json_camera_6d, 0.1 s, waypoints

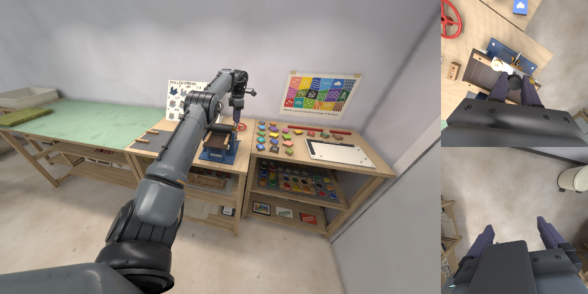R 298 503 -105, 0 80 59, 12 59 -80, 94. L 87 -156 836, 0 80 60, 11 59 -80, 30. Base. Head 83 36. Camera 602, 0 -80 -59
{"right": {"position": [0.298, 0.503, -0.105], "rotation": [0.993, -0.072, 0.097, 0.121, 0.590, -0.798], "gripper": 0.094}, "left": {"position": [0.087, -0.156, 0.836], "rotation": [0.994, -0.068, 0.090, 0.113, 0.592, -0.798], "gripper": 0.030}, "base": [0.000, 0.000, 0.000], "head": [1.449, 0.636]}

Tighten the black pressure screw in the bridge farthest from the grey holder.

{"right": {"position": [0.298, 0.503, -0.105], "rotation": [0.993, -0.072, 0.097, 0.121, 0.590, -0.798], "gripper": 0.094}, "left": {"position": [0.087, -0.156, 0.837], "rotation": [0.995, -0.057, 0.079, 0.098, 0.593, -0.799], "gripper": 0.044}, "base": [0.000, 0.000, 0.000], "head": [1.448, 0.637]}
